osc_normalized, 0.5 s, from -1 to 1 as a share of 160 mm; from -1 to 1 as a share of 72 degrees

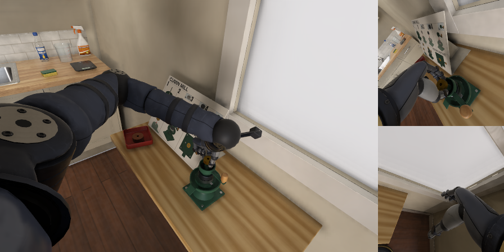R 546 18 549, 0 0 -100, 100 0 0, 96, tips 15 -12 123, 21 106 124, 4 106 125, -13 107 122, -28 104 102. L 443 431 178, 0 0 -100, -9 -100 0, 26, tips 15 -25 125, 24 -65 126, 6 -69 125, -10 -40 66, -22 -39 59. Camera 195 12 661, 30 75 -59, 94 -34 5

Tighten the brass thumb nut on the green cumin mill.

[0.000, 0.000, 0.000, 0.000, 0.000, 0.000, -1.00, 0.000, 0.000, 0.000, 0.000, 0.000, 0.000, 0.000, 0.000, 0.000, 0.000, 0.000, 0.000, 0.000, 0.000, 0.000, -0.002, 0.006, 0.004, 0.000, 0.001, -0.132, 0.82, 0.006, -0.057, -0.017, -0.005, 0.036, -0.005, 0.001, 0.037, -0.003, 0.000, -0.001, -0.029, 0.009, -0.006, -0.023]
